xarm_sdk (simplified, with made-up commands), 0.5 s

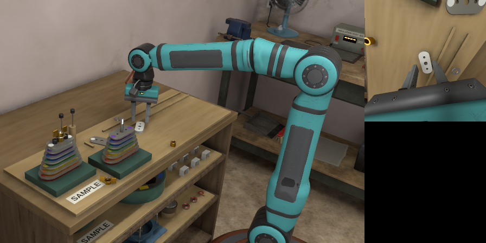R 567 154 58, 0 0 -100, 78 62 0, 37. Camera -362 1136 772, 53 -71 -47, -76 -64 10
arm.set_servo_cartesian([567.3, 154.1, 58.2, -179.9, -0.2, 128.4])
arm.set_gripper_position(287)

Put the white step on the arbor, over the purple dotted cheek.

arm.set_servo_cartesian([566.9, 153.4, 30.8, -179.9, -0.1, 128.4])
